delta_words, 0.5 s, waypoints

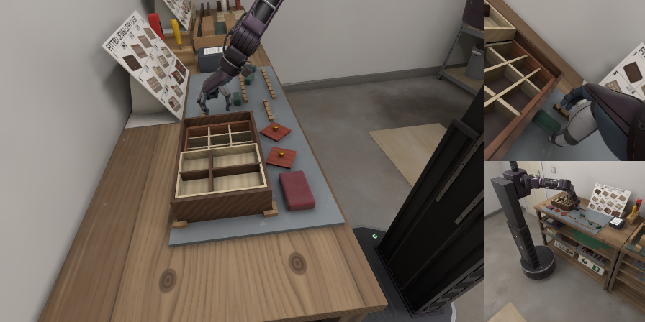R -102 380 646, 0 100 0, -99 0 -11, 49, tips 13 8 105, 20 70 105, 5 70 105, -8 34 56, -18 33 50. Base. Camera 1319, -5 68 73, 100 7 0

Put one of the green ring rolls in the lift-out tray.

R down 15 near 1 tipaway 0 close 1t499501500m500500500r500500500l500500500 B500500500
